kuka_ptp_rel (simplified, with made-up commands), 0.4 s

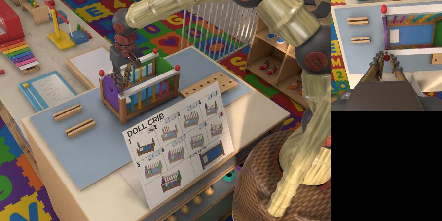R joints -28 24 26 76 -4 46 26, 645 311 229, 14 1 -99, 8 -100 0, 19. Torso joints 231. Base. Camera -225 736 1037, 58 -42 -70, -55 -84 5

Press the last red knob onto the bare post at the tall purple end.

PTP_REL {A1 0.10, A2 1.50, A3 0.78, A4 -0.45, A5 -0.05, A6 -1.96, A7 -0.28}
GRIP(0.0)
